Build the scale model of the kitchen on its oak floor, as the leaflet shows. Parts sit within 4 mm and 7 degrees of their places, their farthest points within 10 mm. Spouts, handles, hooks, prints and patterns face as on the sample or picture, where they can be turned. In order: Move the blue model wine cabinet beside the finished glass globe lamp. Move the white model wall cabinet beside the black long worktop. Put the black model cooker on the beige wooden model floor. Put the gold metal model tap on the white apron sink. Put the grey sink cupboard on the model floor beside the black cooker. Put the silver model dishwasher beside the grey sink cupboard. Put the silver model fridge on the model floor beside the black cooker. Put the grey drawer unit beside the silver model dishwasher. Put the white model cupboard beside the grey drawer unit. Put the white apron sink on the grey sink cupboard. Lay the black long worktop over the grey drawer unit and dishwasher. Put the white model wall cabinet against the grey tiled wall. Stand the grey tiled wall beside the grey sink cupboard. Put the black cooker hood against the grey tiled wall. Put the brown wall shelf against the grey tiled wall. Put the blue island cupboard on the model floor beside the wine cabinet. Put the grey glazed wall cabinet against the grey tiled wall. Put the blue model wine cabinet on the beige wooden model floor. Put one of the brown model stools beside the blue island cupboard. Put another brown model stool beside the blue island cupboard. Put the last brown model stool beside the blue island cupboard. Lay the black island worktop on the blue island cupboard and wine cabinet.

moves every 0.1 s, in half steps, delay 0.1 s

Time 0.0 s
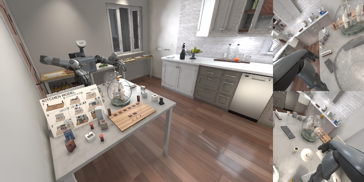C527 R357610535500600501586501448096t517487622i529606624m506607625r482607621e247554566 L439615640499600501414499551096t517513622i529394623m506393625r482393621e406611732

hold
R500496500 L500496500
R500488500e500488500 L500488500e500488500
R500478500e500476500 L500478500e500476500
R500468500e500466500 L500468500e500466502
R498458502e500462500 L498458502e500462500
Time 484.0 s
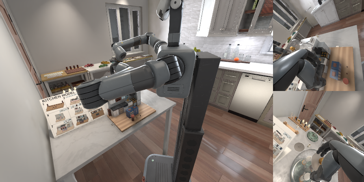C527 R447582495500600501436500577061t516508624i527585625m506586624r487540566e528513533 L478602444493599488493487401048t517485624i526421625m506421625r487460567e458547339

L525492518498466506500
L525492518498464506500
L525492516499464508500
L523492517499468508500
L523492517498470506500
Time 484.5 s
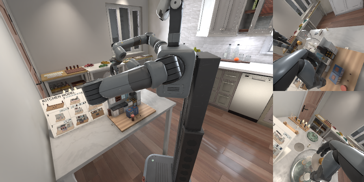C527 R446582495500600501436500577061t516508624i527585625m506586624r487540566e528513533 L486599450491598483530487406048t517485624i526421625m506421625r487460567e456551352

L519494513498476506500
L513496509498482506500
L508498505498488502500
L506500502500494500500
L502500500
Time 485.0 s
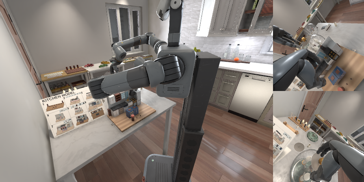C527 R447582495500600501436500577061t516508624i527585625m506586624r487540566e528513533 L490598453490598480549488414048t517485624i526421625m506421625r487460567e456553364

hold
hold
hold
B499500501
B494500503
B488500506
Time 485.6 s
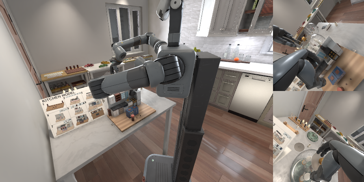C527 R447582495500600500436500577061t516508624i527585625m506586624r487540566e528513533 L490598453490598480550488414048t517485624i526421625m506421625r487460567e456553364

B481500508
L508496498500498502500 B474500509
B468500511
R506496500 B462500513
B456500518
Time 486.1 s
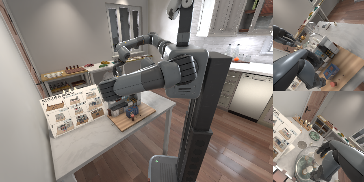C527 R456582487500600501432500574061t516508624i527585625m506586624r487540566e534513530 L502598447491598480555488417048t517485624i526421625m506421625r487460567e470553359

L502500500 B451499522
R502498496 L502500498 B446499525
B442499526
B438499528
B435498531
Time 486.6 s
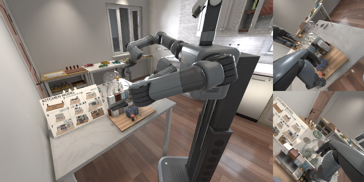C527 R478582473500600501426500567061t516508624i527585625m506586624r487540566e551513523 L527598437493598479562488423048t517485624i526421625m506421625r487460567e502553347

B433498532
B430498532
B429498533
B429498534
B429498534
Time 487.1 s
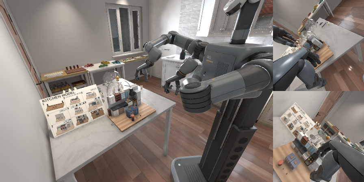C527 R508582457500600501418500557061t516508624i527585625m506586624r487540566e575513516 L562598428496598478571488431048t517485624i526421625m506421625r487460567e547553335

B429498533
B430498532
B432498531
B435498530
B438498529
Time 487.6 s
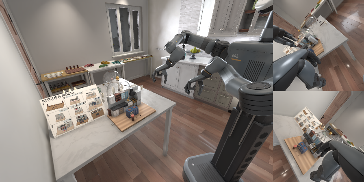C527 R541582445500600501412499547061t516508624i527585625m506586624r487540566e599513512 L598598423498598478580488441048t517485624i526421625m506421625r487460567e595553329

B442498527
B447498524
B451499522
B457499519
B463499517
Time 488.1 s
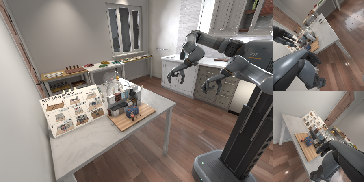C527 R568582439500600501407499538061t516508624i527585625m506586624r487540566e619513511 L626598422500598478585488449048t517485624i526421625m506421625r487460567e634553328

R496502502 B468499515
B474499510
B481499507
B488500504
hold
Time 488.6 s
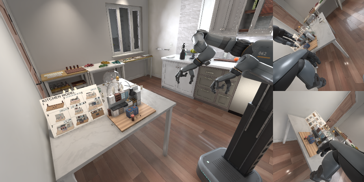C527 R581582437499600500406499533061t516508624i527585625m506586624r487540566e630513511 L640597423501598478587488453048t517485624i526421625m506421625r487460567e654553330

B499500499
B500500496
B500500490
B500500483
B500500476
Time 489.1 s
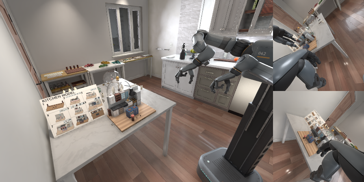C527 R581582440500600501407500536061t516508624i527585625m506586624r487540566e633513513 L639598425501598478586488451048t517485624i526421625m506421625r487460567e654553331

L502500504 B500500471
L500500504 B500500466
R498500502 B500500461
B500500456
L500500500500502500500 B500500451
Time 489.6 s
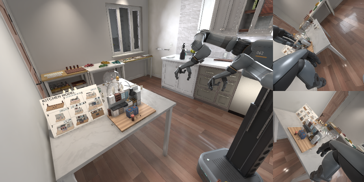C527 R585582458500600501412500547061t516508624i527585625m506586624r487540566e645513523 L641598436498598478579488440048t517485624i526421625m506421625r487460567e644553340

B500500447
R502500502 B500500443
B500500438
B500500434
B500500431
